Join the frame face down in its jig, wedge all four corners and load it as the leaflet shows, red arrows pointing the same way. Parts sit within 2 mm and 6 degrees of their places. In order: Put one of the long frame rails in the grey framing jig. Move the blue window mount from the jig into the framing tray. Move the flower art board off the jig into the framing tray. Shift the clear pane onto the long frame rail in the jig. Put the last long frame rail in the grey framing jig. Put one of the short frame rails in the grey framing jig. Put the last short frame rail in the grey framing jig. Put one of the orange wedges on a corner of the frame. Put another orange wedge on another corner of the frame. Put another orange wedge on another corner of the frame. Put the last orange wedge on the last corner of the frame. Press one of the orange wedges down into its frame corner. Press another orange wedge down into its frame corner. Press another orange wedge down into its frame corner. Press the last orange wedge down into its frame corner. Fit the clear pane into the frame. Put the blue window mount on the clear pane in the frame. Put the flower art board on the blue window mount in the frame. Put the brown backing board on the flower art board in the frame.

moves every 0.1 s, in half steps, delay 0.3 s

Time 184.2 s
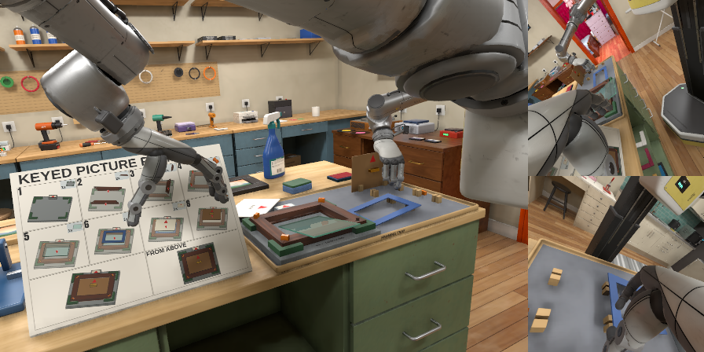C516 R599590515500600497503497400016t516528623i517573624m507547580r489543571e663504506 L463552385500600500421500439104t507524626i525374626m507373626r488373623e463471294

R572506526500460498500
R574506526500460498500
R570506522502464500500
R544504514502478500500
hold
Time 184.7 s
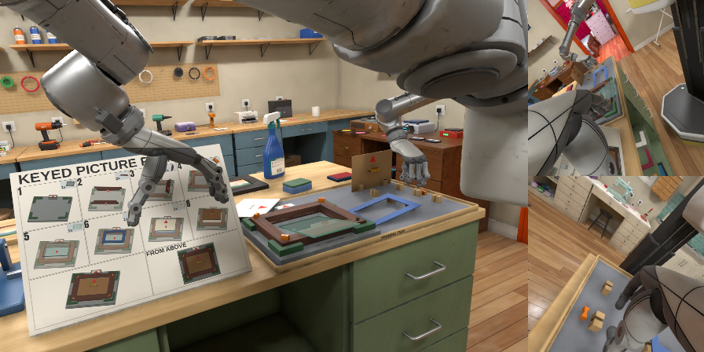C516 R618592522501600497537497407016t516528623i517573624m507547580r489543571e668503504 L463552385500600500421500439104t507524626i525374626m507373626r489373623e463471294

R502500500500498498500
R500500498
hold
R502508498502504500500
R501520496502506500500
